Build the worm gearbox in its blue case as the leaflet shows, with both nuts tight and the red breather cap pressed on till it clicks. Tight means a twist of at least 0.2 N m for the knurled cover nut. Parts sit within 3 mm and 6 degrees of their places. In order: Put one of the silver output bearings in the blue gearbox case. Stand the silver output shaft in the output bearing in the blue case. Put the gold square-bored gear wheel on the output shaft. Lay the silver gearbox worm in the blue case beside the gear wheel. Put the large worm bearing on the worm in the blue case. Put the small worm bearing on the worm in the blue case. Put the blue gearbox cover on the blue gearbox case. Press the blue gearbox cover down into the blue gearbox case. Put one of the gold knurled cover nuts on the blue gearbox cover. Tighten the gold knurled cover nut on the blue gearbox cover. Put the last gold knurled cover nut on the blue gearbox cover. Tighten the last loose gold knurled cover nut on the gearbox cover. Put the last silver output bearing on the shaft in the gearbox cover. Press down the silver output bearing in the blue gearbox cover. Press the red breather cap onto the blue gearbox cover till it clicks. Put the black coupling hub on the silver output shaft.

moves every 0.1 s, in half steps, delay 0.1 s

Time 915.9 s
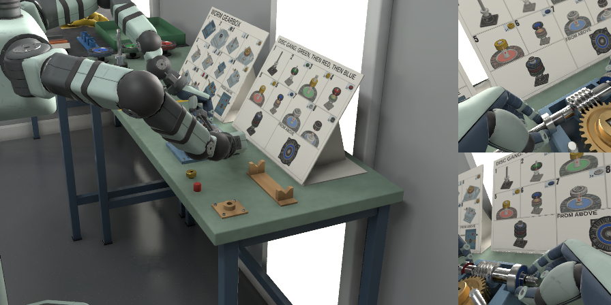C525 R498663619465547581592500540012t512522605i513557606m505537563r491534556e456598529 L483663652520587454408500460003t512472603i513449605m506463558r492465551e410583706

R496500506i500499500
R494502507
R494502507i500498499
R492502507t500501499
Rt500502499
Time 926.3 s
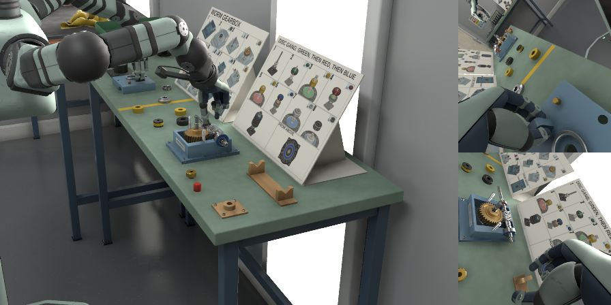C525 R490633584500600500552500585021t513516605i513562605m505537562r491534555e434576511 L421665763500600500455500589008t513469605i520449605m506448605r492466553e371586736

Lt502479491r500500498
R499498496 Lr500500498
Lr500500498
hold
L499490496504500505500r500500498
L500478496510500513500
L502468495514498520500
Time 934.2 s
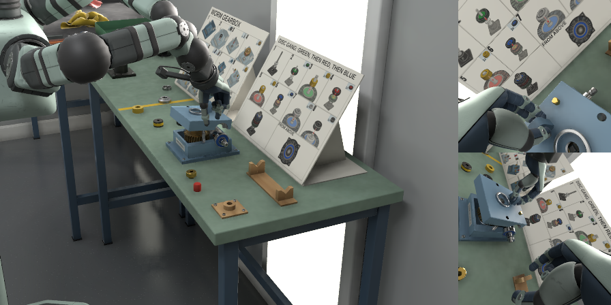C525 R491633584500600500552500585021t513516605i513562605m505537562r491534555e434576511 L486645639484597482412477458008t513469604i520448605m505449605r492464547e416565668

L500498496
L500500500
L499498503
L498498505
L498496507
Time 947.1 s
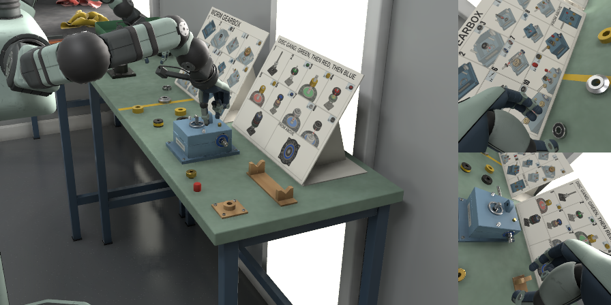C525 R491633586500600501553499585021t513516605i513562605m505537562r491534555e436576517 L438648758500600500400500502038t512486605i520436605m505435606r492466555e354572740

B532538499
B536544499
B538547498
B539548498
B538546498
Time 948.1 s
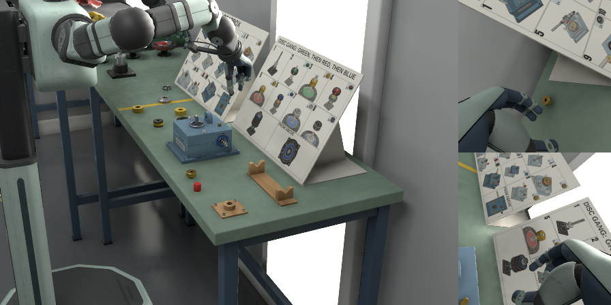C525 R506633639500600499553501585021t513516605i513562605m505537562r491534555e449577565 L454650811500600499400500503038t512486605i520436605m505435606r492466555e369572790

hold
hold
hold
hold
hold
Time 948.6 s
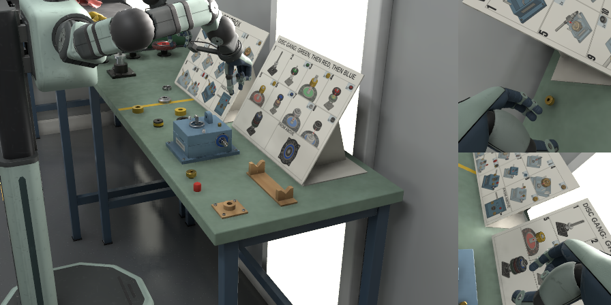C525 R506633637500600500553500585021t513516605i513562605m505537562r491534555e449576566 L454648810500600500400500503038t512486605i520436605m505435606r492466555e369572790

hold
hold
hold
hold
L523508498
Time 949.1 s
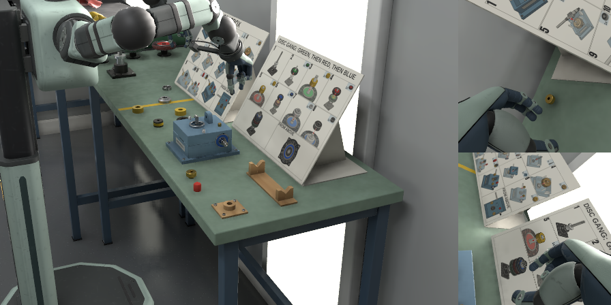C525 R506633638500600500553500585021t513516605i513562605m505537562r491534555e449576566 L454649810500600500400500503038t512486605i520436605m505435606r492466555e369572790

L546516497
L564522494
L574524492
L576526492
L572526493
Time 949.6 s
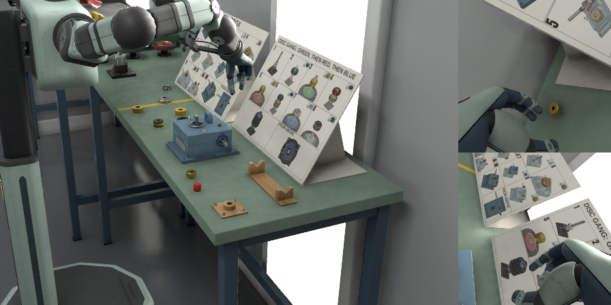C525 R506633638500600500553500585021t513516605i513562605m505537562r491534555e449576566 L470654809499600500400499503038t512486605i520436605m505435606r492466555e388575788

L560520494
L545514495
L523508498
hold
hold
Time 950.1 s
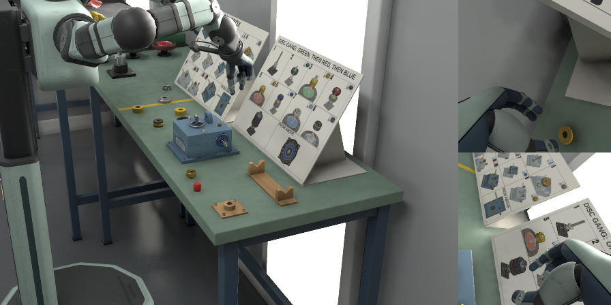C525 R506633638500600500553500585021t513516605i513562605m505537562r491534555e449576566 L482659809500600500400500503038t512486605i520436605m505435606r492466555e398580785

hold
hold
hold
L494522496
L488544492
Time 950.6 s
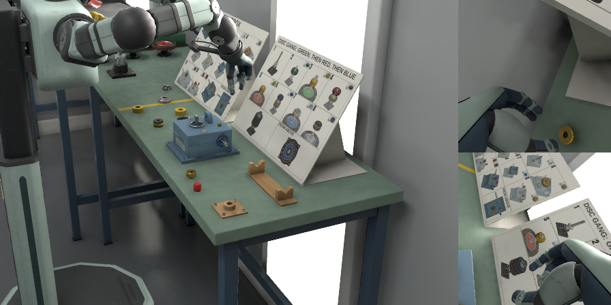C525 R506633638500600500553500585021t513516605i513562605m505537562r491534555e449576566 L482660808500600500400500503038t512486605i520436605m505435606r492466555e398581786

L489546494
L492536497
L495530498
L497526499
L497516499
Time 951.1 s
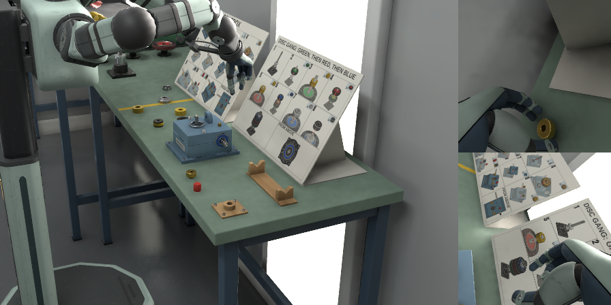C525 R506633638500600500553500585021t513516605i513562605m505537562r491534555e449576566 L480671807500600500400500503038t512486605i520436605m505435606r492466555e399586786

hold
hold
Lt500497500i500502500m500502500
Lt500493500i500505500m500506500
Lt500490500i500508500m500509500
Lt500489500i500510500m500510500
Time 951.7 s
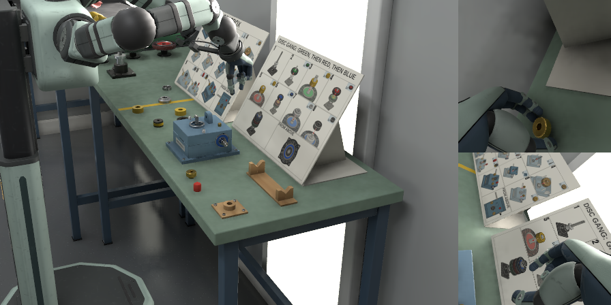C525 R506633638500600500553500585021t513516605i513562605m505537562r491534555e449576566 L480672807500600500400500503027t513480605i520440605m505441606r492466555e400586786

Lt500495500i500505500m500506500
Lt500501500i500505500m500501500
Lt500496498i500501499m500503498
Lt501489497i499503499m500506497r500500498
Lt502483495i499505498m500508497
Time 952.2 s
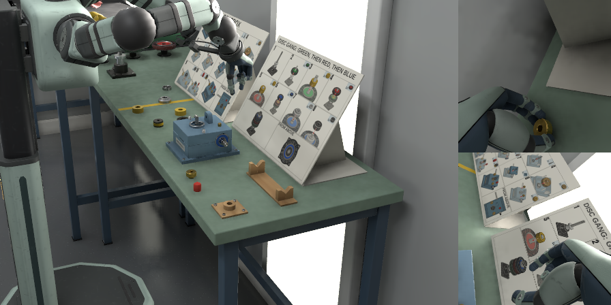C525 R506633638500600500553500585021t513516605i513562605m505537562r491534555e449576566 L480672807500600500400500503020t513477604i520446605m505444605r492466555e400586786

Lt501485496r500500497
hold
Lr500500498
Lr500500498
hold
Lr500500498
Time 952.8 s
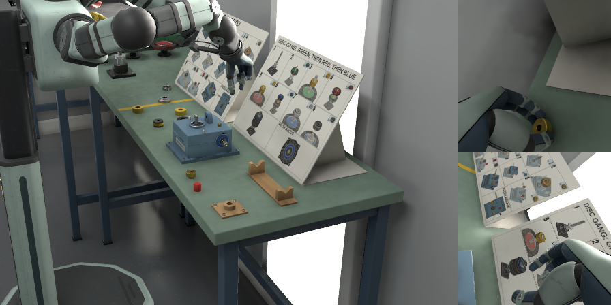C525 R506633638500600500553500585021t513516605i513562605m505537562r491534555e449576566 L480672807500600500400500503018t513476604i520446605m505444606r492466551e400586786

L499492498
L497466499r500500498
L492438497
L464434486e456456509
L436446474m500509497r500499499e427456516
L414462467
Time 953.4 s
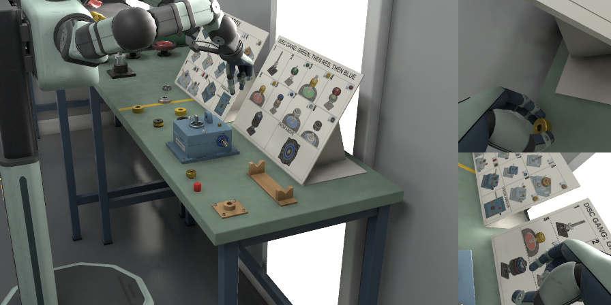C525 R506633638500600500553500585021t513516605i513562605m505537562r491534555e449576566 L476660805500600500400500503018t513476604i520446605m505444606r492466549e389577788

L406474462
L403480461
L405482460r500499499
L408480457
L416480451501496502500e404530501
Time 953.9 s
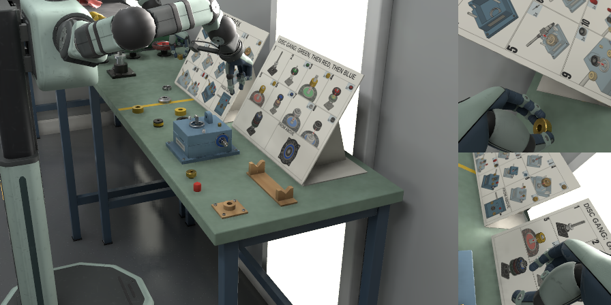C525 R506633638500600500553500585021t513516605i513562605m505537562r491534555e449576566 L451654795501600500400501503018t513476604i520446605m506444606r492465547e361574791

L454480438501486502500e450514498
L496482429499474503500e510474494
L527480425499466503500e563434484
L542482421499464503500
L549482416500464500500
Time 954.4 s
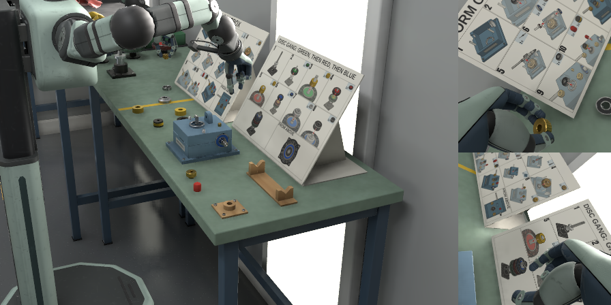C525 R506633638500600500553500585021t513516605i513562605m505537562r491534555e449576566 L447649777500600500401500483018t513476604i520446605m506444606r492464547e365566787

L547482417500464500500
L545482418499464498500
L545482418497464499500
L545482418497464499500
L545482418500464500500
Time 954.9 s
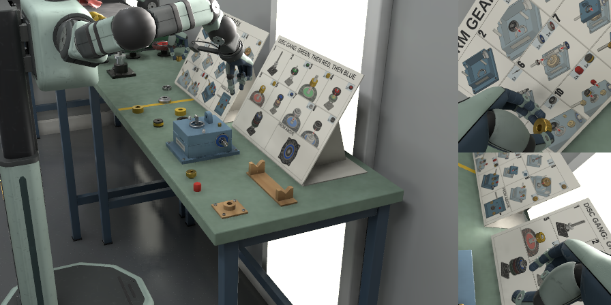C525 R506633638500600500553500585021t513516605i513562605m505537562r491534555e449576566 L460644755500600500412500452018t513476604i520446605m506444606r492464547e398548765

L546482420500464500500
L544482425500466500500e571496401
L534484439499470498500
L523490454499478498500
L512494476500488500500
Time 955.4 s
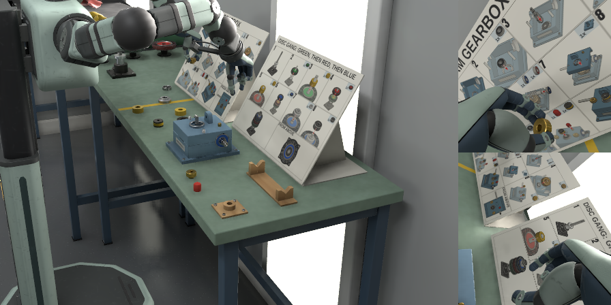C525 R506633638500600500553500585021t513516605i513562605m505537562r491534555e449576566 L472640735500600500431500428018t513476604i520446605m506444606r492464547e414546741

hold
hold
hold
hold
hold
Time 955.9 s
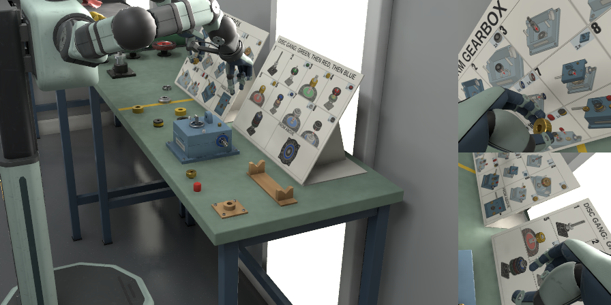C525 R506633638500600500553500585021t513516605i513562605m505537562r491534555e449576566 L473640733499600500433500426018t513476604i520446605m506444606r492464547e415546739

hold
hold
hold
B499498500
B496492500
B493483500
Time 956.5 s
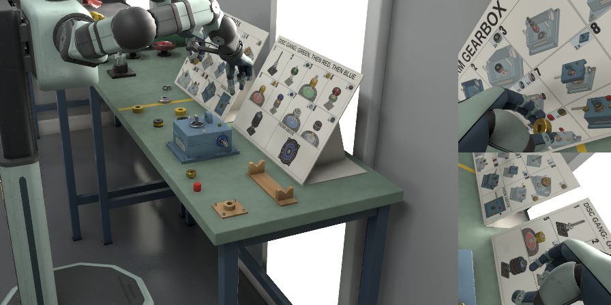C525 R506633637500600500553500585021t513516605i513562605m505537562r491534555e449576564 L473640733499600500433499426018t513476604i520446605m506444606r492464547e415546738

L496496495 B489474500
B485466500
B481459500
B479453500
B477449501
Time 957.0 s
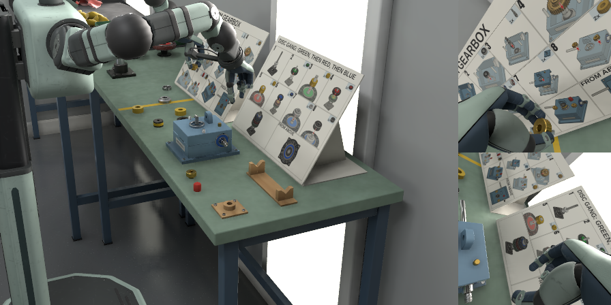C525 R505633615500600500553500585021t513516605i513562605m505537562r491534555e448576543 L473640711500600500433500426018t513476604i520446605m506444606r492464547e414546717

Lt499487496r500499500 B475445501
B474443500
B474442500
B474442500
B475444500
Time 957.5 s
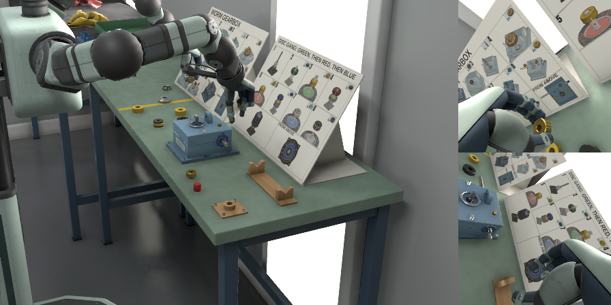C525 R505633581500600500553500585021t513516605i513562605m505537562r491534555e448576509 L472640677499600500433500426018t512476604i520446605m506444606r492463547e414546683

B476448500
B478452500
B481458501
Lt502487496m499509496 B485465501
B488473500
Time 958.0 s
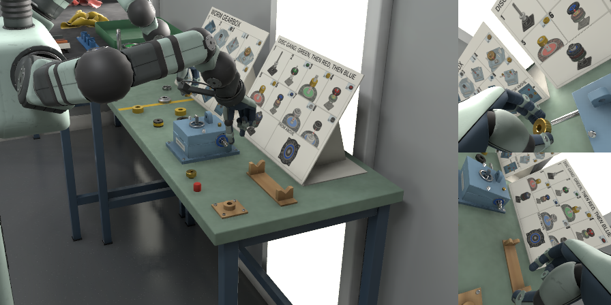C525 R505633554500600500553500585021t513516605i513562605m505537562r491534555e448576483 L471640650500600500433500425018t512476604i520446605m506444606r492463547e413546656

B491481500
B495490500
hold
hold
hold
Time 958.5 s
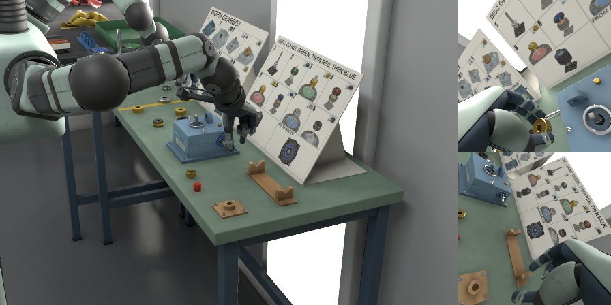C525 R504633549500600500553500585021t513516605i513562605m505537562r491534555e448575477 L471640645499600500433500425018t513476604i520446605m505444605r492463547e413546651

hold
hold
hold
hold
hold
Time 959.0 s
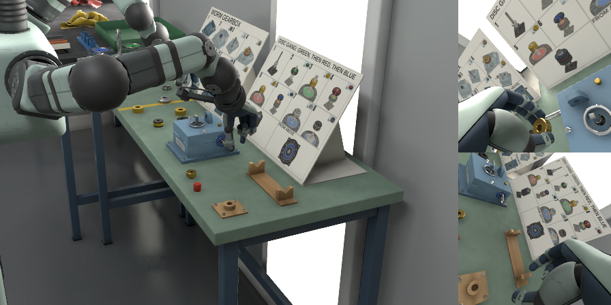C525 R505633549500600500553500585021t513516605i513562605m505537562r491534555e448576477 L471640644500600500433500425018t513476604i520446605m505444605r492463547e413546650

Lt499487496
hold
L501508497
L505524491
L506528493
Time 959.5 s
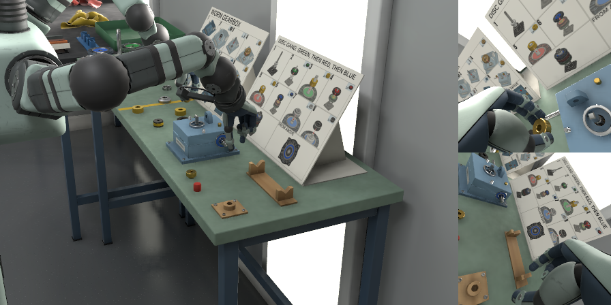C525 R504633549500600500553500585021t513516605i513562605m505537562r491534555e448576477 L472642644499600500433500426018t512476604i520446605m505444605r492463547e415547649

L504514499
L498502501
hold
hold
hold
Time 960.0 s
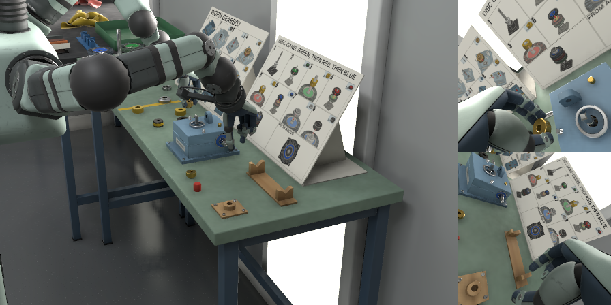C525 R504633549500600500553500585021t513516605i513562605m505537562r491534555e448576477 L473644643500600500433500425018t512476604i520447605m505444605r492463547e416549649

L501516502
L503532501
L503528501
L500516500499500498500
L498510501
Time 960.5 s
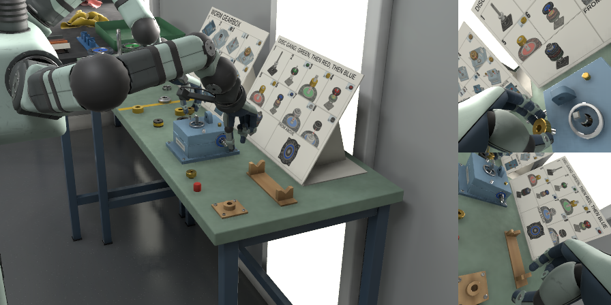C525 R505633549500600500553500585021t513516605i513562605m505537562r491534555e448576477 L474650643500600500433500425018t512476604i520447605m505444605r492463547e420552648

L496508500
L496508501
L496508501
L498504501
Lt501486496i500504499
